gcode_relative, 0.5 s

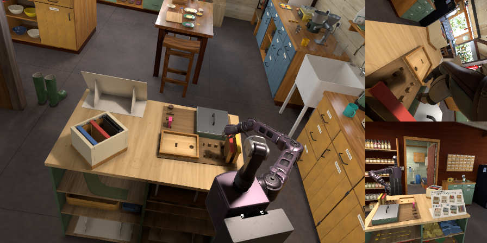R 577 -251 181, 36 -7 -93, 23 97 2, 17, tips 12 19 105, 13 60 106, 6 37 62, -9 33 56, -18 33 51. Base. Camera -469 525 1327, 69 -31 -65, -27 -95 17

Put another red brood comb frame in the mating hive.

G91 G1 X2.1 Y-42.8 Z-8.1 A-0.7 B0.0 C-2.7 S17.4
